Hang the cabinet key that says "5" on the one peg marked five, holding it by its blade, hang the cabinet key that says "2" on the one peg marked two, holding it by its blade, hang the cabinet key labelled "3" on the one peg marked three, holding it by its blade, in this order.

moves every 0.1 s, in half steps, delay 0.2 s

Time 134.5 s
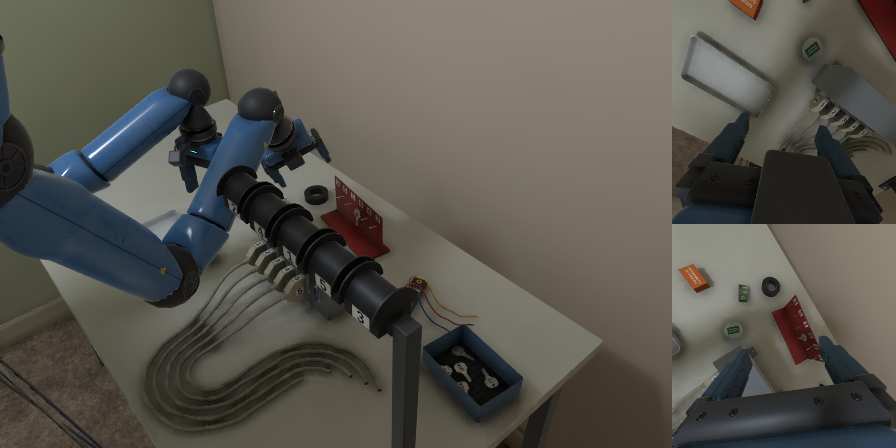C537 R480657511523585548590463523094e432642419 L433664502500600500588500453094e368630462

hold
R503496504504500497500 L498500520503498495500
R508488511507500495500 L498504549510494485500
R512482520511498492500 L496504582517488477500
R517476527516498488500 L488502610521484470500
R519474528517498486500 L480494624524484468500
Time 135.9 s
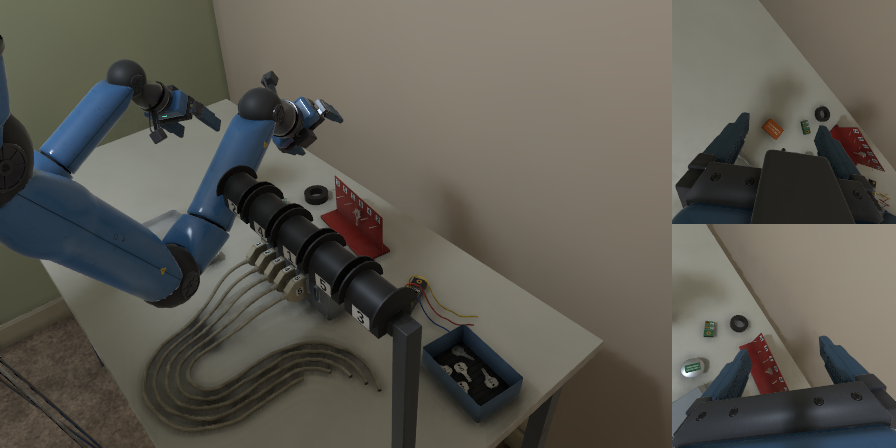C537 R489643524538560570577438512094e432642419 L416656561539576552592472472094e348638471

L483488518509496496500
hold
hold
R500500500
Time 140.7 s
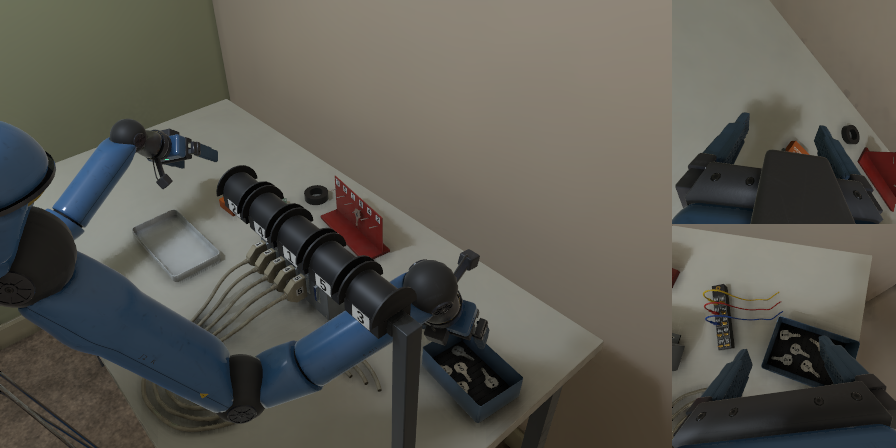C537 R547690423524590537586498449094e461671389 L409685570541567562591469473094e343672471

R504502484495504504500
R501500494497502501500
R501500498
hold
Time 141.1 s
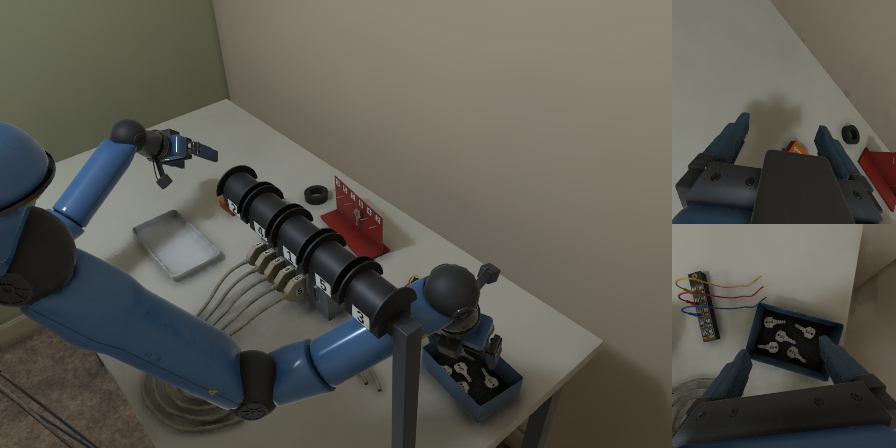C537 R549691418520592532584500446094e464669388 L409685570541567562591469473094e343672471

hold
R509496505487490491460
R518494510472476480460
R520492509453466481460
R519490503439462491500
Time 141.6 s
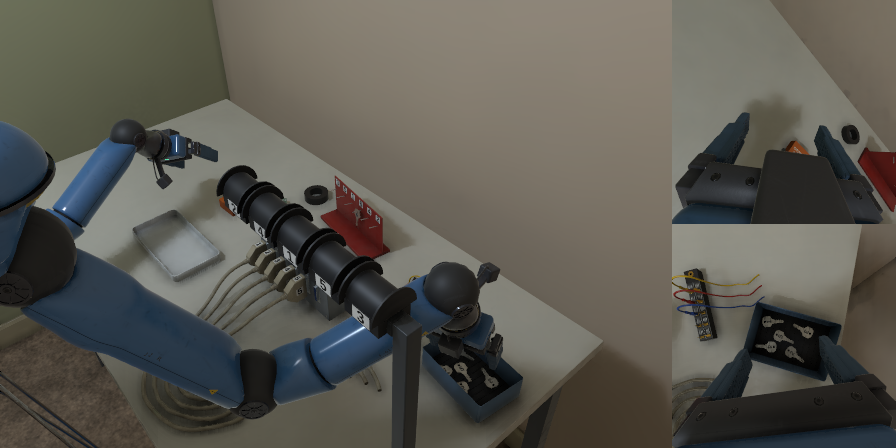C537 R549691418522593529586495449094e464669389 L409685570541567562591469473094e343672471

R514492499432460504460
R508498498432460513460
R501508498432460520461
R496516498435462524500
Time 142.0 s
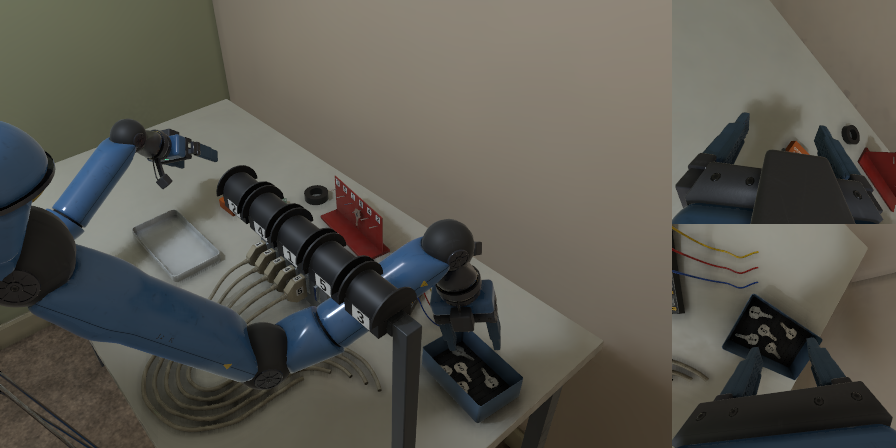C537 R554689419525597495595475482056e469663399 L409685570541567562591469473094e343672471

R493522501447468521500
R491526504461474517500
R491524504475482512500
R494516503487490507500
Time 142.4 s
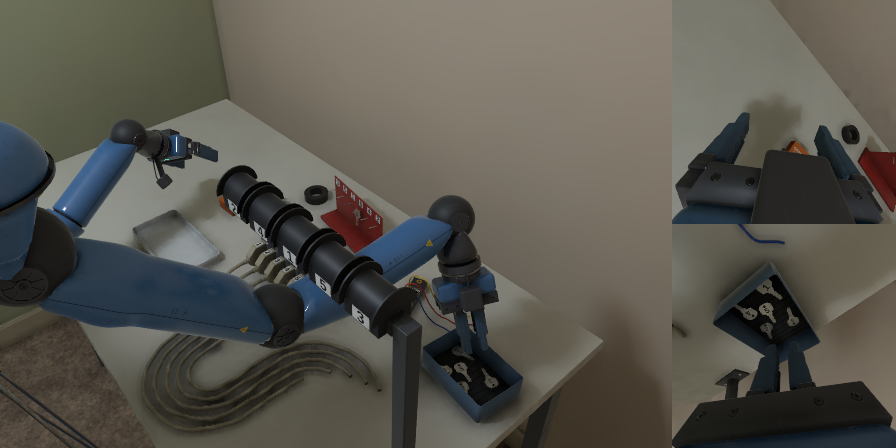C537 R553693419517588456598491519017e473655410 L409685570541567562591469473094e343672471

R496508503495496502500
R499504502
R500502500500500500500
hold
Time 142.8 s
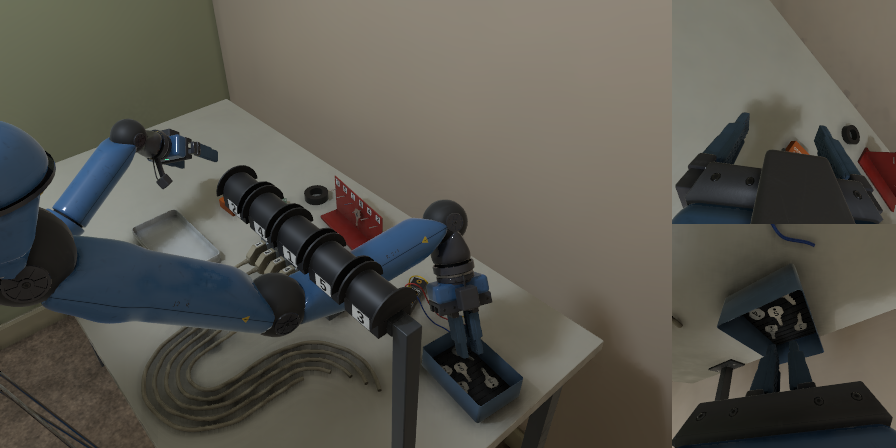C537 R552697420516583447596500529017e472654413 L409685570541567562591469473094e343672471

hold
hold
R501522494
R502544488
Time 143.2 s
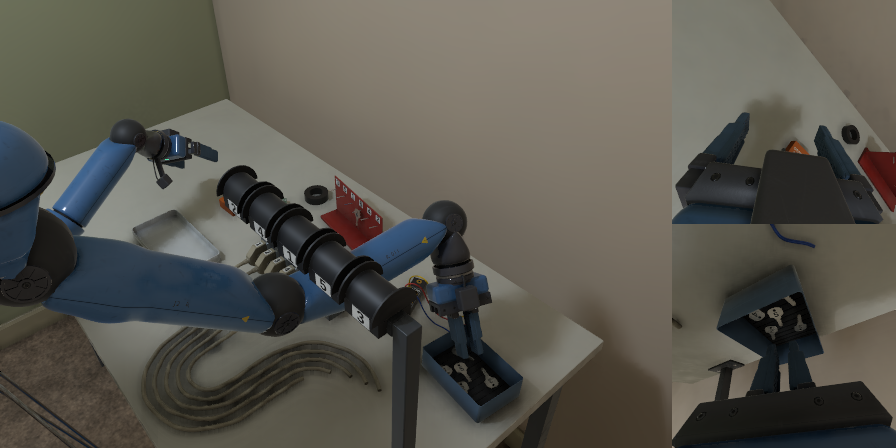C537 R552697420516583447596500529017e472654413 L409685570541567562591469473094e343672471

R505548487
R505542491
R502536492
R501526494
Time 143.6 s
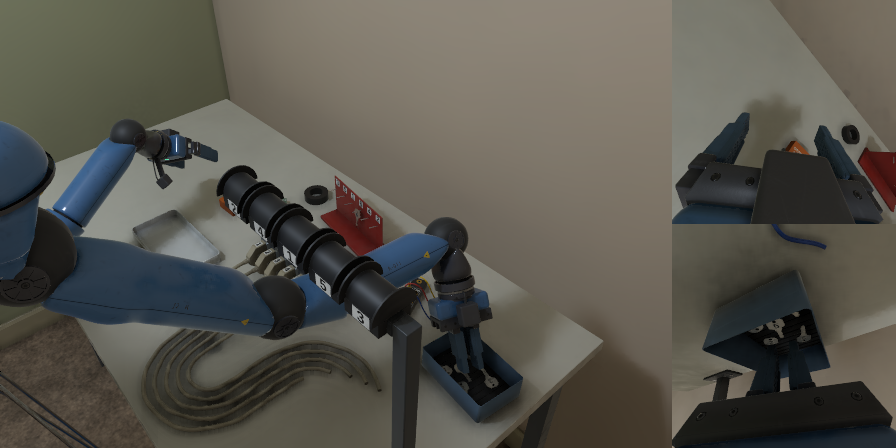C537 R553706418516583446596500529017e472654412 L409685570541567562591469473094e343672471

R499514497
hold
hold
R500506500500500500484
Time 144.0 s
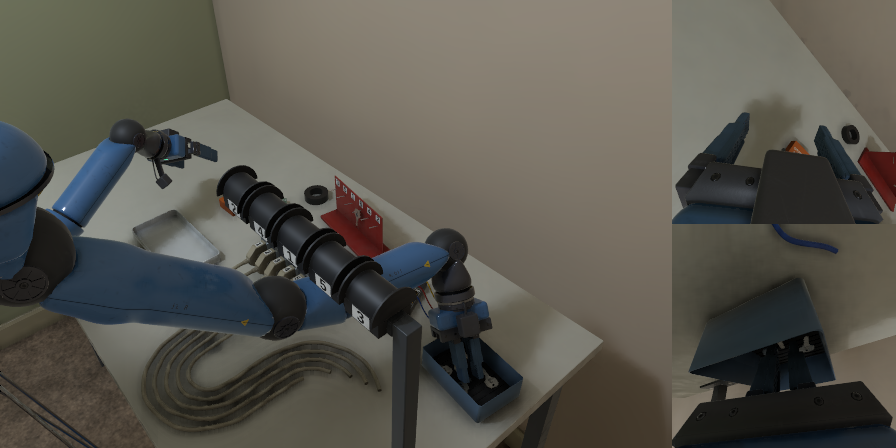C537 R553710417516583447596500529016e473654412 L409685570541567562591469473094e343672471

hold
hold
hold
R503504499
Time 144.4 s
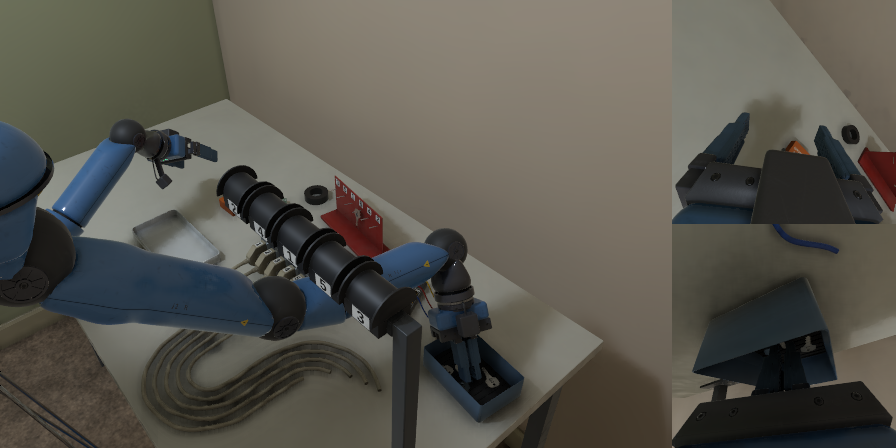C537 R553710417517583446596499529007e473654412 L409685570541567562591469473094e343672471

R503494499
R503480499
R502462501
R500450500
R502442501
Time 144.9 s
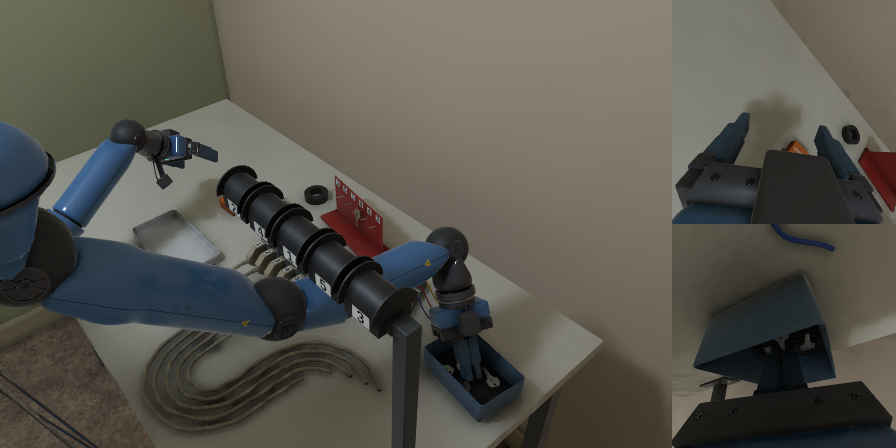C537 R553708417517583447596500529006e472655412 L409685570541567562591469473094e343672471

R504442502
R504464502
R500488500
hold
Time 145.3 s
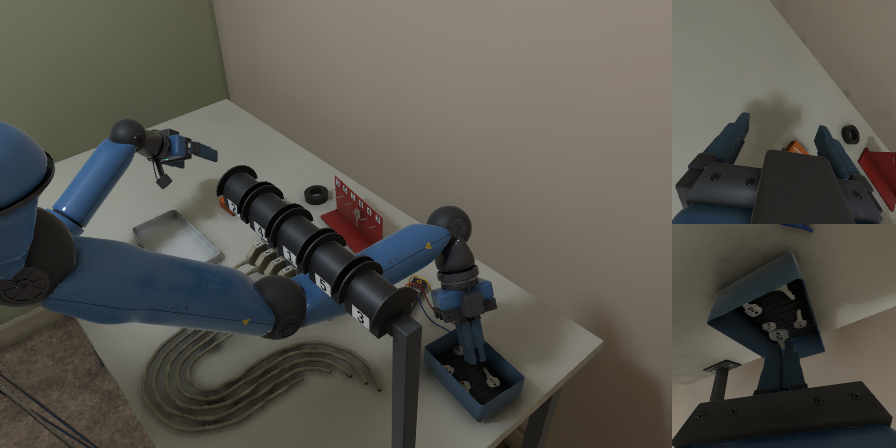C537 R554696417517583447596499529006e473654412 L409685570541567562591469473094e343672471

hold
R493492512493478505500
R487484527484454512500
R480478544477436517500
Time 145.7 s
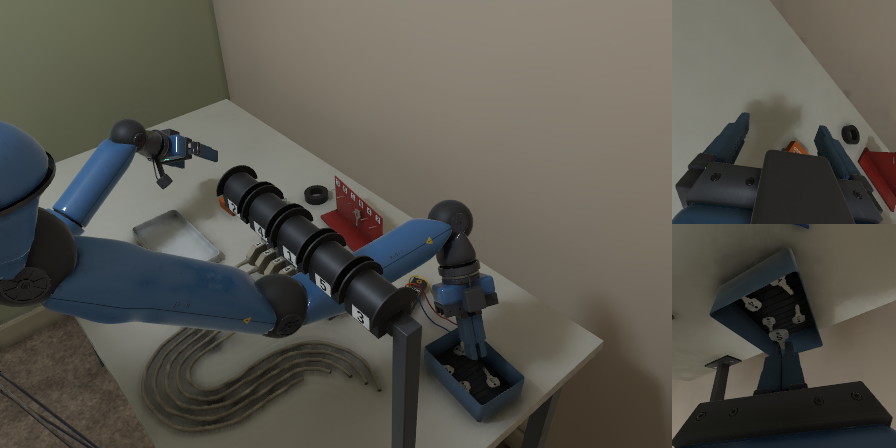C537 R554695417516583447596500529006e473653412 L409685570541567562591469473094e343672471

R474472552472424521500
R472470555469420524500
R469472556466420525500
R467474560466420525500
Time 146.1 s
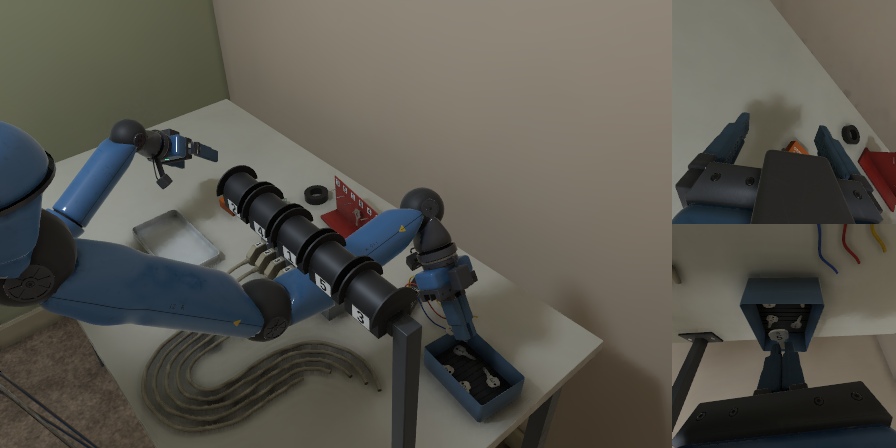C537 R550690426532577445572518567006e465659415 L409685570541567562591469473094e343672471

R465476560463422525500
R463476564462422525500
R460476565462422525500
R459478567460424524500
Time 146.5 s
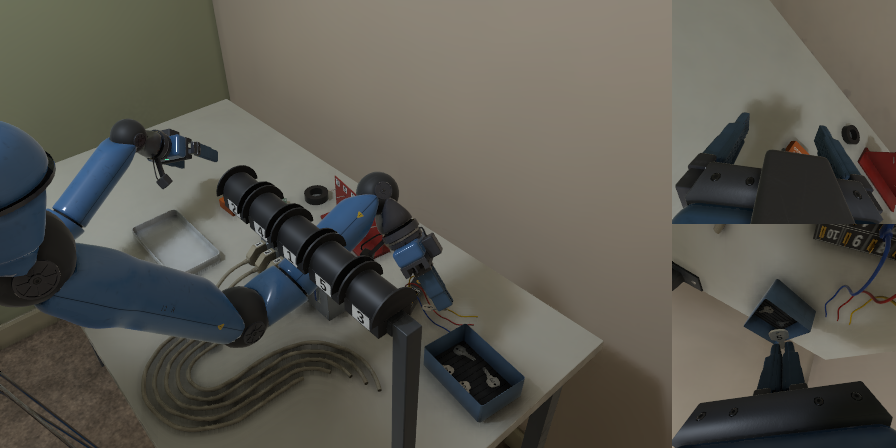C537 R542684439550571451516548586006e455665418 L409685570541567562591469473094e343672471

R455482569458424523500
R454482571457422520500
R453484573455422519500
R451486573455424516500
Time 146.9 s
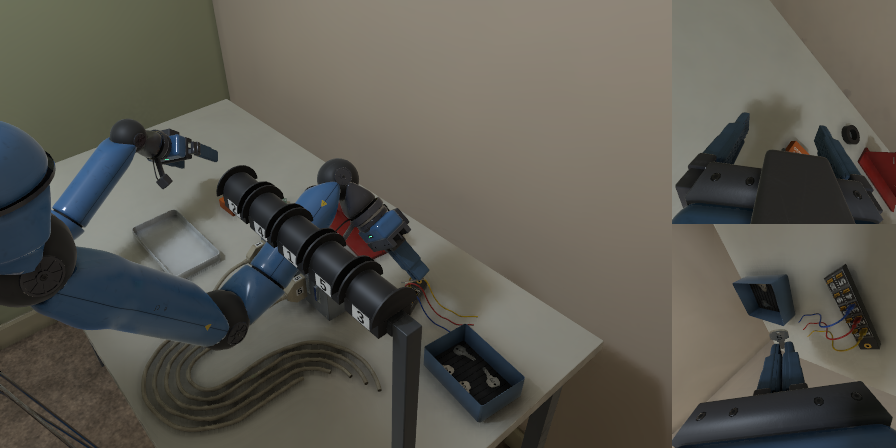C537 R533679454564568464460569560006e447669420 L409685570541567562591469473094e343672471

R448488574456424514500
R447490576454422514500
R446492578453422511500
R445496579455422507500
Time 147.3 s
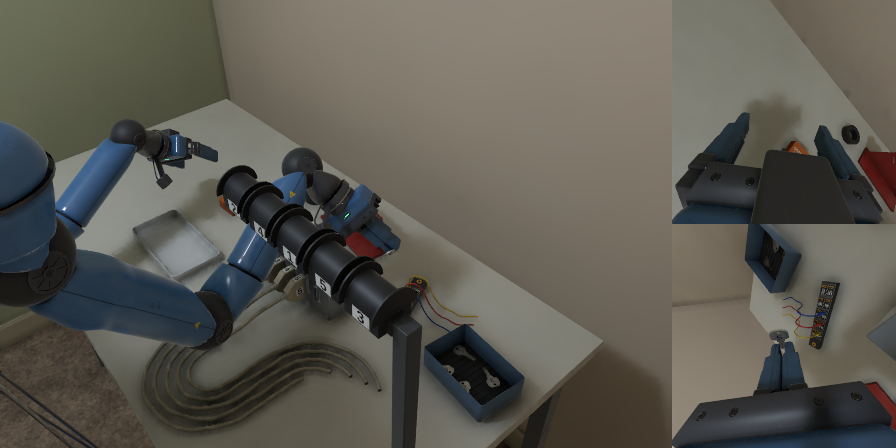C537 R522676471572567481432573501006e439671422 L409685570541567562591469473094e343672471

R444500581456422506500
R441502582455422503500
R441504584456420501500
R441508584457420499500
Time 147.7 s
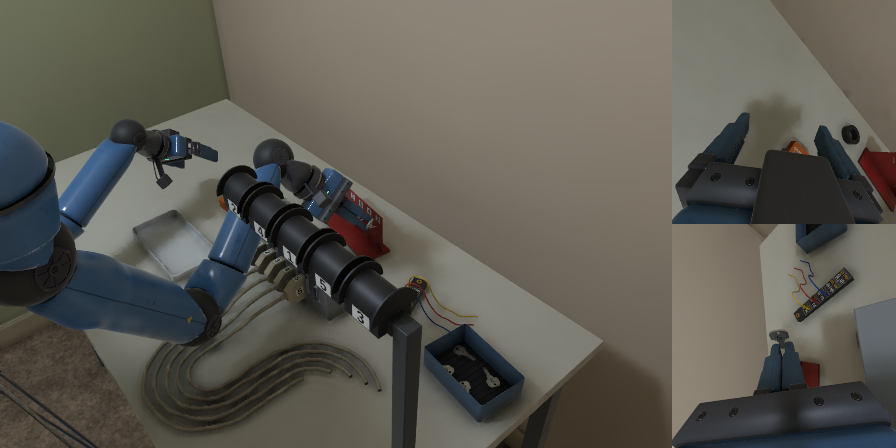C537 R510675488573568501446558439006e434671425 L409685570541567562591469473094e343672471

R441512584458420498500
R438516585461418497500
R439518583463420496500
R447518571472432494500
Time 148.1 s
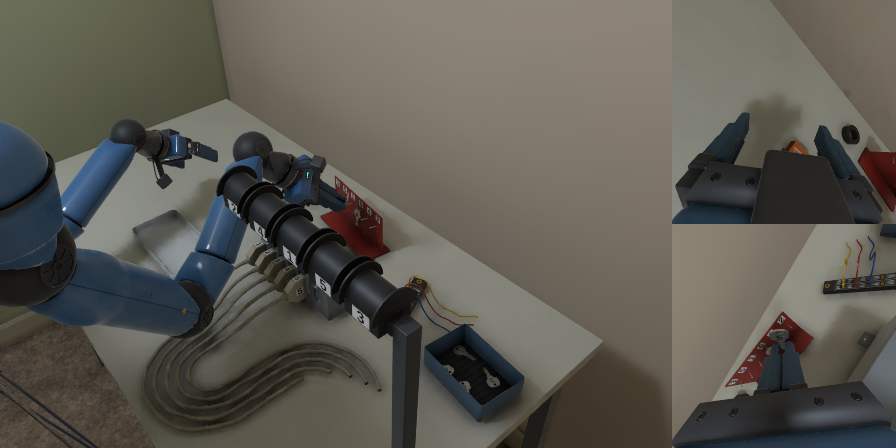C537 R496677507567572520496530405006e430670429 L409685570541567562591469473094e343672471

R460516556480446496500
R474512536486464497500
R485506519492478498500
R493502508
